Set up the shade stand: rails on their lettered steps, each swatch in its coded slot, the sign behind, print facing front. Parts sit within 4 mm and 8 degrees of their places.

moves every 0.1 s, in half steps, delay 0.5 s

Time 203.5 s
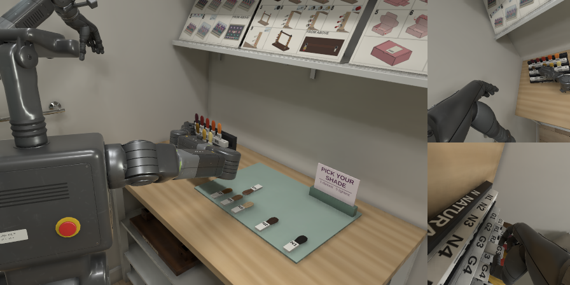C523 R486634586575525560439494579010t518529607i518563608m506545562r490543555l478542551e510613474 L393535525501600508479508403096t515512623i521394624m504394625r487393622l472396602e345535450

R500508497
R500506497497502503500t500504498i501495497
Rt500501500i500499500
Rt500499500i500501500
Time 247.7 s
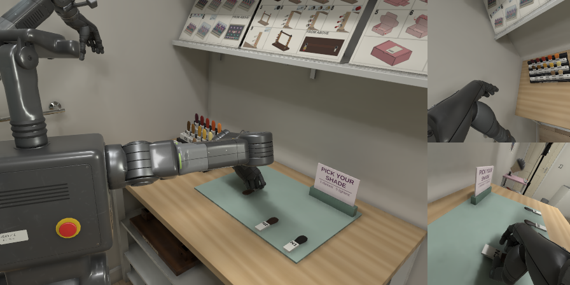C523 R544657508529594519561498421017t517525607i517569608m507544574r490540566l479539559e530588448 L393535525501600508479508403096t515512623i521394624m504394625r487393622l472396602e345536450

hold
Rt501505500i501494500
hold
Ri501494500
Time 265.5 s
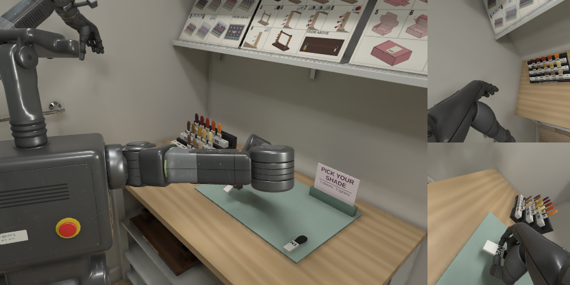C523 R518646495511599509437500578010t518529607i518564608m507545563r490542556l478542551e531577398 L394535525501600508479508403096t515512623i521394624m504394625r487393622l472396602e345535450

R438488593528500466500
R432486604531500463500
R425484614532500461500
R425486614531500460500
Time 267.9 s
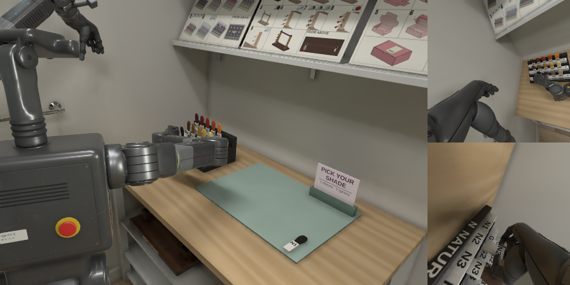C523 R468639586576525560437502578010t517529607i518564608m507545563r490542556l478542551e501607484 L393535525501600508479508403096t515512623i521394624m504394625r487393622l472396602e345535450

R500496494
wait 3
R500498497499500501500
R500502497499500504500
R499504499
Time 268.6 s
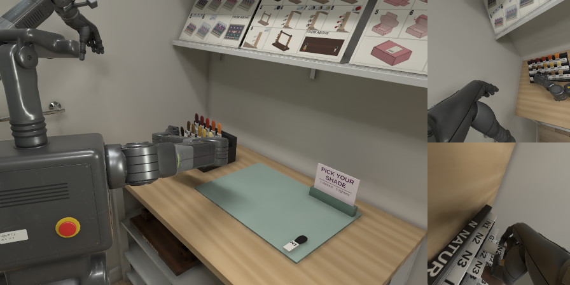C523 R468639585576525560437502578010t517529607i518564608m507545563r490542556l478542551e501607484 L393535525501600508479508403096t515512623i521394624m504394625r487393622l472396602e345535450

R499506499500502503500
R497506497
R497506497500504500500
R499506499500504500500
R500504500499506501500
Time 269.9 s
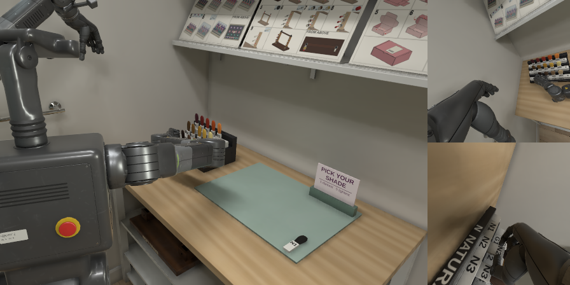C523 R468643586578531554443501582010t517529607i518564608m507545563r490542556l478542551e499609485 L393535525501600508479508403096t515512623i521394624m504394625r487393622l472396602e345535450

R497498497t500499500i500501500
Rt500498500i500502500
R496496496t500497500i500503500
Rt499496500i499504500m500499502r500499501l500499501
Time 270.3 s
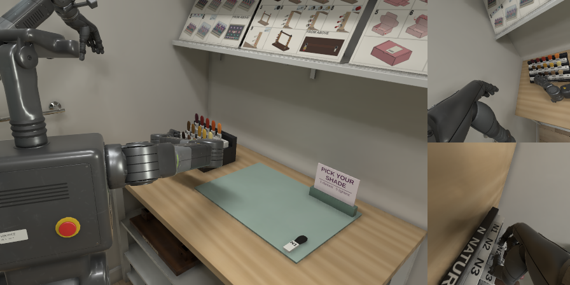C523 R469646586579535551445501584010t517529607i518564608m507545563r490542556l478542551e498610486 L393536525501600508479508403096t515512623i521394624m504394625r487393622l472396602e345535450

R496496496t500497500m500499505r500497503
R494496494m500500506r500499506l500499504
R493496493m500500506r500499505
Rm499500506l501499506
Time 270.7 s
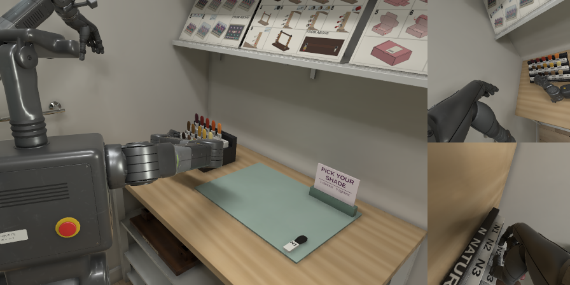C523 R468646585579535551445501584012t517528607i518565608m507545563r490542556l478542551e497610486 L393535525501600508479508403096t515512623i521394624m504394625r487393622l472396602e345535450

Ri500500499m499499505r500500502l501499504
Rr500500502l501499504
Rr500500502
R497496494r500500502
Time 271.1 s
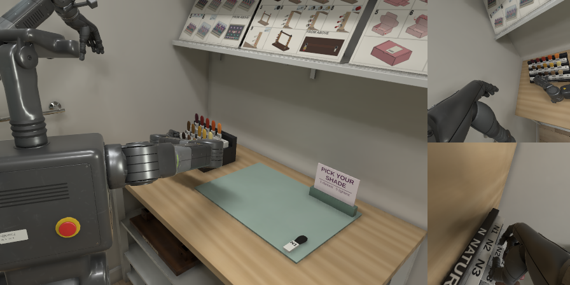C523 R468646585579535551445501584017t517524607i517569608m507544568r490540560l478540553e497610486 L393535525501600508479508403096t515512623i521394624m504394625r487393622l472396602e345535450

R488490483r500500502
R483482466500500503500
R496464443496500507500
R523448422493500513500e564462460
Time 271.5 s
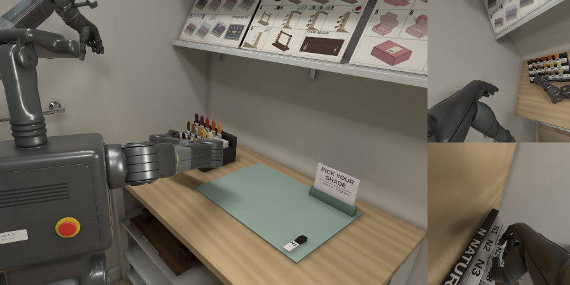C523 R467646585579535551445501584017t517524607i517569608m506543574r490540564l479539559e497610486 L393535525501600508479508403096t515512623i521394624m504394625r487393622l472396602e345535450

R550438403489500517500e585446438
R564436392486500523500
R573442384485500524500
R575456383483498526500
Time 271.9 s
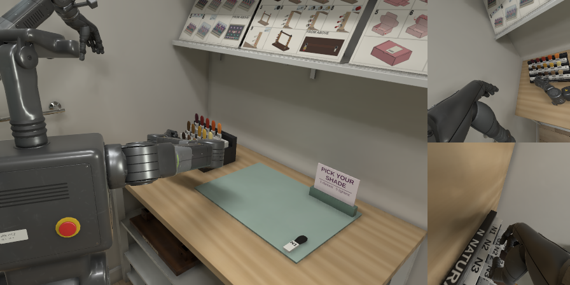C523 R465644581578536551445501584017t517524607i517569607m506543574r490540566l479539560e498610486 L393536525501600508479508403096t515512623i521394624m504394625r487393622l472396602e345535450

R578468380481498529500
R576474382479500530500
R578478380479500530500e551426338
R579482379478498531500e532430330
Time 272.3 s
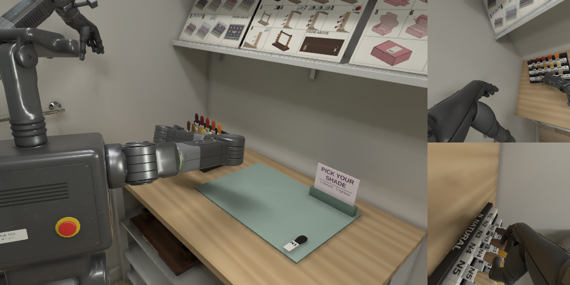C523 R475633562572549548444500583017t517524607i517569607m506543574r490540566l479539560e514601474 L394535525501600508479508403096t515512623i521394624m504394625r487393622l472396602e345535450

R582486379478498534500e510436326
R582488379478498534500
R579492382478500534500e475440342
R578492386479500533500e468478360
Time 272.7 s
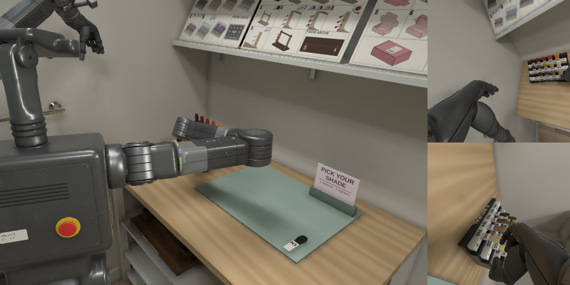C523 R490629538561568542443500582017t517524607i517569607m506543574r490540566l479539560e530588449 L393535525501600508479508403096t515512623i521394624m504394625r487393622l472396602e345535450

R580492389479500533500e469514377
R582496384478498534500e469538392
R582500381476498536500
R580504383478496534500
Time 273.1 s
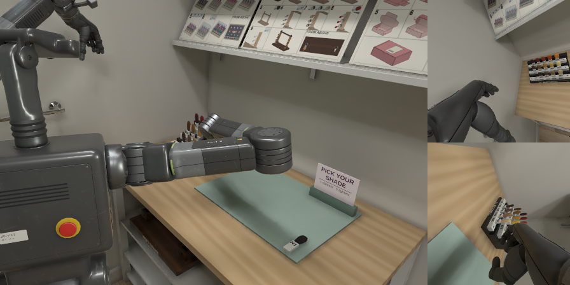C523 R506627514544584531442500581017t517524607i517569607m506543574r490540566l479539560e534574415 L394535525501600508479508403096t515512623i521394624m504394625r487393622l472396602e345535450

R579506384479498533500
R580510383479498533500
R580518383478498531500
R579524384478498529500
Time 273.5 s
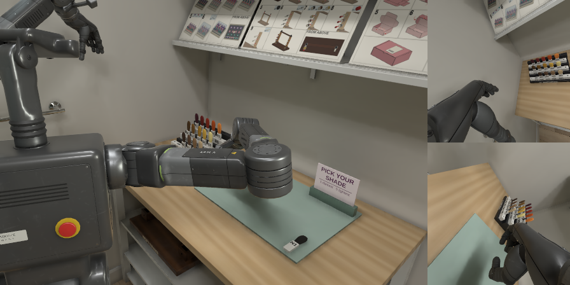C523 R521627491524596518441499581017t517524607i517569607m506543574r490540566l479539560e528574390 L393535525501600508479508403096t515512623i521394624m504394625r487393622l472396602e345535450

R578536389479498527500
R576548390481498526500
R569562400482498524500e519518529
R562570407482498521500e523518539
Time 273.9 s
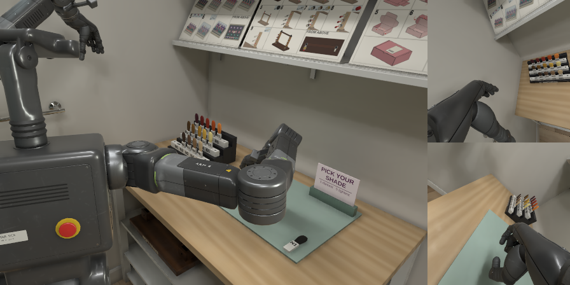C523 R537629467501600504440497580017t517524607i517569607m506543574r490540566l479539560e523581378 L394535525501600508479508403096t515512623i521394624m504394625r487393622l472396602e345536450

R551570424485498516500e525524544
R540564439489498511500e522532541
R524552464493500507500e517532534
R511538483e509520523
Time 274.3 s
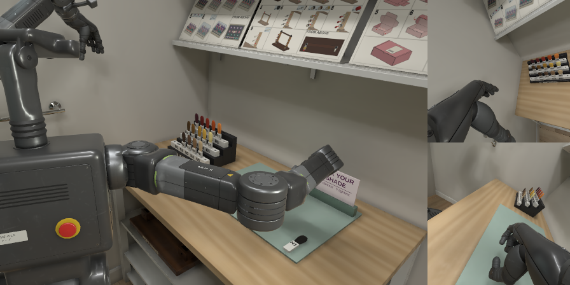C523 R551638445483598491440497580017t517524607i517569607m506543574r490540566l479539560e523584378 L394535525501600508479508403096t515512623i521394624m504394625r487393622l472396602e345536450

R500520497497500500500e504510513
Re506506508
R499500501
hold
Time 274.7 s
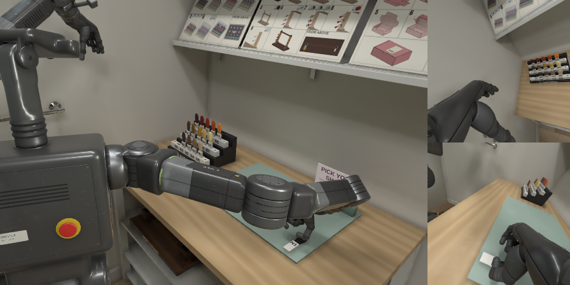C523 R561651430472594483439496579017t517524607i517569607m506543574r490540566l479539560e527589385 L394535525501600508479508403096t515512623i521394624m504394625r487393622l472396602e345536450

hold
hold
hold
R496496504
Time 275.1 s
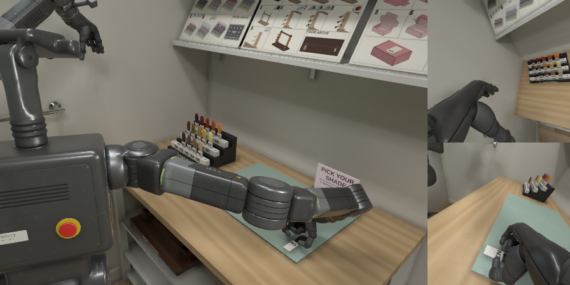C523 R562655429471594482439497579017t517524607i517569607m506543574r490540566l479539560e528592387 L394535525501600508479508403096t515512623i521394624m504394625r487393622l472396602e345535450

R494496506
hold
hold
R497498500
hold
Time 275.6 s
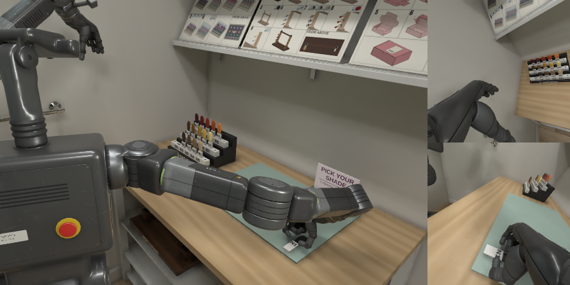C523 R562655429471594481439497580017t517524607i517569607m506543574r490540566l479539560e528592387 L394535525501600508479508403096t515512623i521394624m504394625r487393622l472396602e345535450

R499500501
R500508503499498499500
R503516503
R500520503
R499518501
R497514500
R497508500
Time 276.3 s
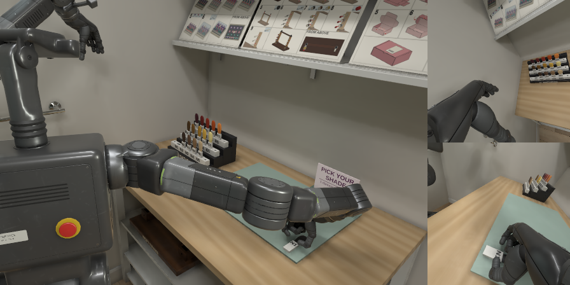C523 R562656429471594482439497580017t517524607i517569607m506543574r490540566l479539560e528592387 L394535525501600508479508403096t515512623i521394624m504394625r487393622l472396602e345535450

hold
hold
Rt500502499i500499500
Rt500505499i500495500
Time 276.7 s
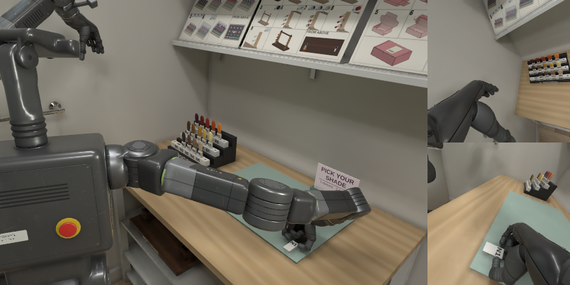C523 R562659430471594481439498579017t517524607i517569607m506543574r490540566l479539560e528594389 L394535525501600508479508403096t515512623i521394624m504394625r487393622l472396602e345535450

Rt500505500
Ri500495500
Rt500501500i500498500
Rt500499499i500498499
Rt500502498i501495497m500500497r500501498l500500498
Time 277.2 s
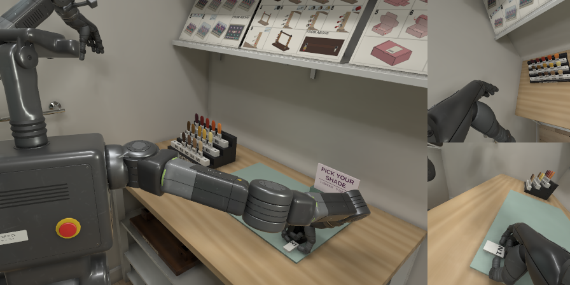C523 R562661430472594481439498579016t517525607i517569607m506543574r490540566l479539560e528595389 L394535525501600508479508403096t515512623i521394624m504394625r487393622l472396602e345535450

Rt500505498i501493497r500500497l501500497
Rt501505498i501495498m501500497r500500497
R499494501t501507498i501493498m501500497r500500497l501501497
R499490501m500500497r500500497
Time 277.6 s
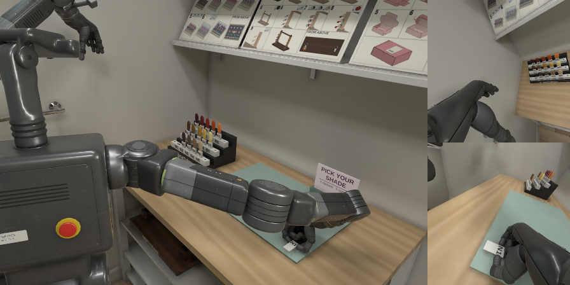C523 R562661430472594481439498579011t517528607i517565608m506543574r490540566l479539560e528595389 L394535525501600508479508403096t515512623i521394624m504394625r487393622l472396602e345535450

R499482501i501492497m500500497r500500497l500500498
R496476501m500500497r500501497l500500498
R496474501
R497474500m500500497r500501497l500501498
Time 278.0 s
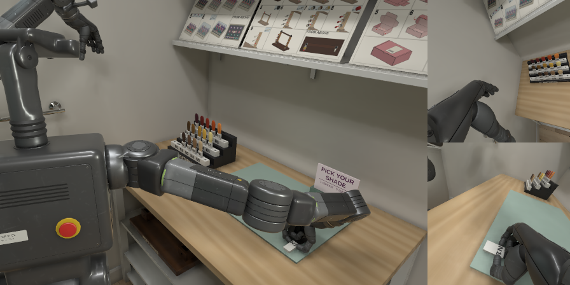C523 R562661430472594481439498579010t518529606i518564607m506543570r490540563l479539557e528595389 L394535525501600508479508403096t515512623i521394624m504394625r487393622l472396602e345535450

R497480500
R497488500500498500500
Rm500501499r500501499l500501499
R497498503
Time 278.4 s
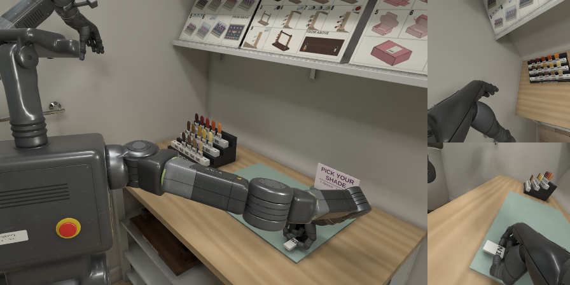C523 R562658430472594481439498579010t518529607i518564608m507543566r490540559l479540554e528594389 L394535525501600508479508403096t515512623i521394624m504394625r487393622l472396602e345535450

hold
Rm500501499r499501499l500501499
hold
R492490509
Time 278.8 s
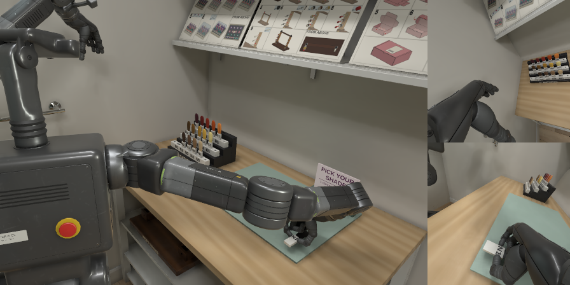C523 R562655429472594481438498579010t518529607i518564608m507543564r490541557l478541552e528592388 L394535525501600508479508403096t515512623i521394624m504394625r487393622l472396602e345535450

R486478520503500497500
R471474541504500493500
R453478566508500489500e490482479
R438482587513500484500
R428482606515500481500
R424484610517502477500
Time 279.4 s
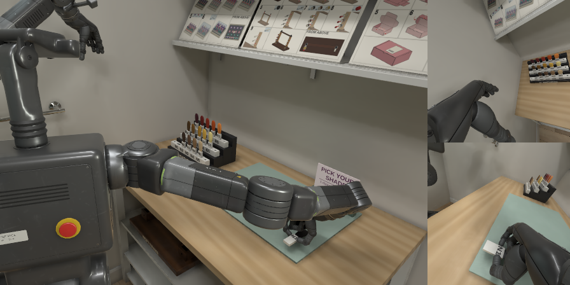C523 R561654431472594481438498578010t518529607i518564608m506545563r489542556l478542551e528592388 L394535525501600508479508403096t515512623i521394624m504394625r487393622l472396602e345535450

R422484611518502476500
R422484611521500476500
R421484613522500474500
R421486616522500471500
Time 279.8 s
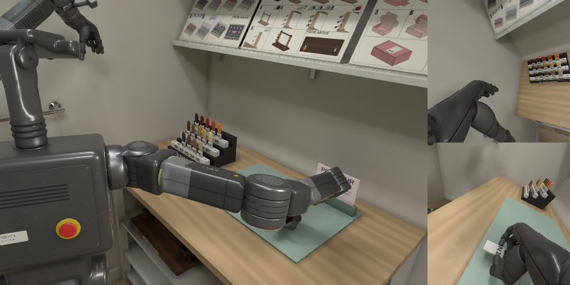C523 R552650444480597487438498578010t518529607i518564608m506545563r489542556l478542551e526588383 L393535525501600508479508403096t515512623i521394624m504394625r487393622l472396602e345536450

R420486614524500470500
R421486613524500470500
R421486613525500469500
R424488610525500469500
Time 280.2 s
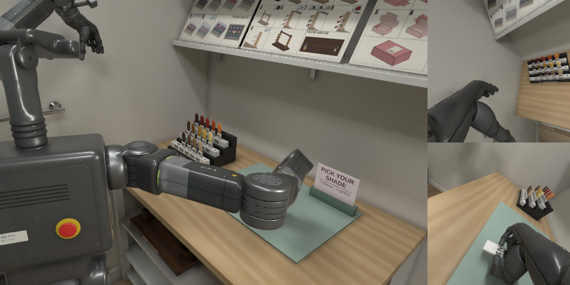C523 R538648467496600498437499578010t518529607i518564608m506545563r489542556l478542551e525587382 L394535525501600508479508403096t515512623i521394624m504394625r487393622l472396602e345536450

R425490609525500469500
R425490606524500470500
R424490604524498470500
R427488607525498469500
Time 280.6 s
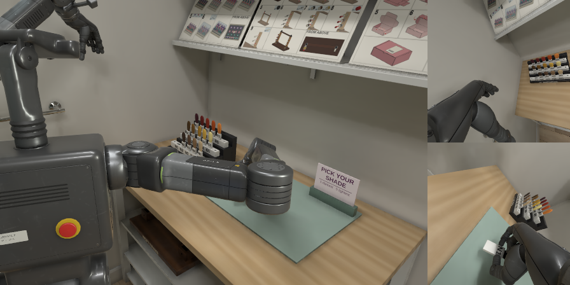C523 R523646489516598513437500578010t518529607i518564608m506545563r489542556l478542551e528583389 L394535525501600508479508403096t515512623i521394624m504394625r487393622l472396602e345536450

R427488610526500467500
R422488614528500468500
R422486614526500470500
R422488614525500469500t499507496i501493497r500501500
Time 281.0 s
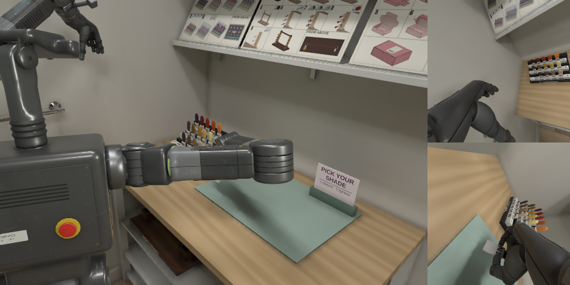C523 R509644510536589528437501578010t518529607i518563608m506545563r489542556l478542551e533577407 L393535525501600508479508403096t515512623i521394624m504394625r487393622l472396602e345536450

R425488614525502469500
R425490614524502470500e437530639
R427490613522500471500e427526627
R427488613522500471500e417526617
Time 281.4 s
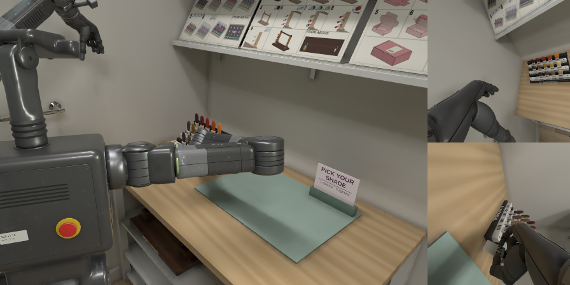C523 R495642532552574542437501577010t518529607i518563608m506545563r489542556l478542551e534585432 L394535525501600508479508403096t515512623i521394624m504394625r487393622l472396602e345536450

R425488611521500473500e410526607
R427488610519500474500e405524595
R432490607517500477500e402520583
R446494598515500481500e409520568
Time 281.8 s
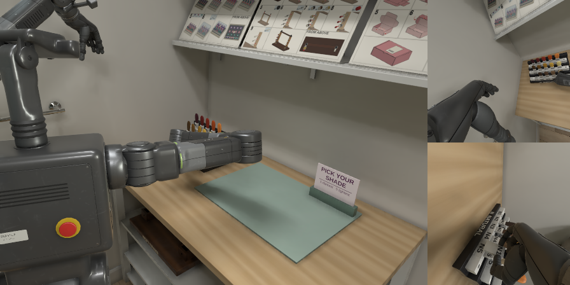C523 R480639555565556552437501578010t517529606i518564608m506545563r490543556l478542551e525592460 L393535525501600508479508403096t515512623i521394624m504394625r487393622l472396602e345536450

R466500584513500484500e426518548
R488506564508500489500e448516530
R508510538e473510513
R514510517503500497500
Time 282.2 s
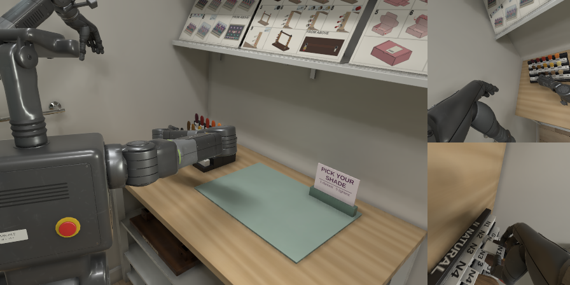C523 R466637578573537558437502578010t517529606i518564608m506545563r490543556l478542551e508596481 L393535525501600508479508403096t515512623i521394624m504394625r487393622l472396602e345535450

R511502505
hold
hold
R499496499
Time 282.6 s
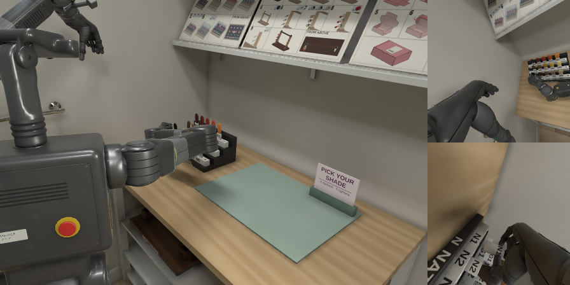C523 R460638593576526560438502578010t517529606i518564608m506545563r490543556l478542551e492600492 L393536525501600508479508403096t515512623i521394624m504394625r487393622l472396602e345535450

hold
hold
hold
R500496494
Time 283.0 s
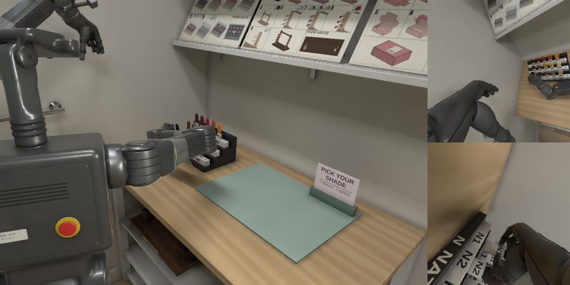C523 R462639595576525560438502578010t517529606i518564608m506545563r490543556l478542551e491601492 L393535525501600508479508403096t515512623i521394624m504394625r487393622l472396602e345535450

hold
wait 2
R499498496
R497500494
R497502494
